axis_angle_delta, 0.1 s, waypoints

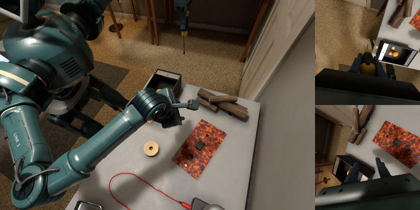R 544 -124 160, 26 48 -84, 38 -85 -37, 48. L 515 219 282, -1 0 -100, -20 -98 0, 33. Base. Camera 587 -409 628, -22 52 -82, 97 23 -11

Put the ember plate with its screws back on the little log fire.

right position: 4.7 -7.1 -1.0; rotation: 0.07 -0.73 0.68 40.0
left position: -0.1 0.0 0.0; rotation: -0.16 0.38 0.91 0.6; gripper: 0.0
base: 0.0 0.0 0.0
